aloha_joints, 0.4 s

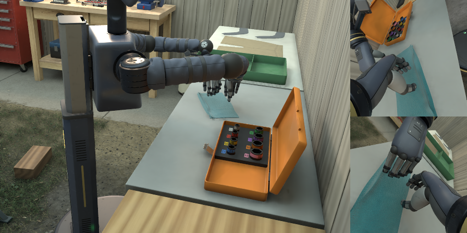R joints 95 8 -110 67 118 -39 -24, 598 93 60, 0 0 -100, 30 95 0, 45, tips 15 17 124, 21 77 125, 4 77 125, -13 78 121, -27 79 110. L joints 68 48 -68 91 106 -73 -57, 524 174 60, 0 0 -100, 4 100 0, 45, tips 15 -17 124, 21 -77 125, 4 -77 126, -12 -77 122, -28 -79 109. Torso joints 614. Base. Camera -197 -1342 726, 31 84 -44, 95 -32 5
[1.180, 0.842, -1.180, 1.583, 1.846, -1.279, -0.989, 0.47, 0.015, -0.017, 0.124, 0.021, -0.077, 0.125, 0.004, -0.077, 0.126, -0.012, -0.077, 0.122, -0.028, -0.079, 0.109, 1.660, 0.134, -1.926, 1.169, 2.058, -0.683, -0.427, 0.47, 0.015, 0.017, 0.124, 0.021, 0.077, 0.125, 0.004, 0.077, 0.125, -0.013, 0.078, 0.121, -0.027, 0.079, 0.110, 0.614, 0.000, 0.000, 0.000]

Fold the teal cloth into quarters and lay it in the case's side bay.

[1.174, 0.751, -1.232, 1.542, 1.845, -1.281, -1.075, 0.47, 0.015, -0.017, 0.124, 0.021, -0.077, 0.125, 0.004, -0.076, 0.125, -0.012, -0.076, 0.122, -0.028, -0.078, 0.109, 1.539, 0.010, -1.830, 0.939, 2.099, -0.792, -0.678, 0.47, 0.015, 0.017, 0.124, 0.021, 0.076, 0.125, 0.004, 0.077, 0.125, -0.013, 0.078, 0.122, -0.027, 0.079, 0.110, 0.613, 0.000, 0.000, 0.000]
